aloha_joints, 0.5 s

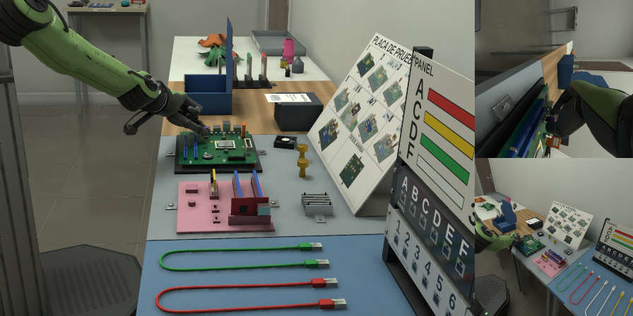R joints -48 57 112 8 -25, 335 -323 844, 77 -20 -60, 27 96 2, 7, tips 15 31 124, 15 63 125, 7 44 71, -10 41 63. Torso joints 749. Base. Camera -95 -1434 1273, 39 83 -39, 91 -42 2
[-0.846, 0.999, 1.959, 0.138, -0.443, 0.08, 0.015, 0.031, 0.124, 0.015, 0.063, 0.125, 0.007, 0.044, 0.071, -0.010, 0.041, 0.063, 0.749, 0.000, 0.000, 0.000]

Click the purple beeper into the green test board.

[-0.845, 1.000, 1.959, 0.137, -0.441, 0.09, 0.015, 0.031, 0.124, 0.015, 0.063, 0.125, 0.007, 0.044, 0.074, -0.010, 0.040, 0.066, 0.768, 0.000, 0.000, 0.000]
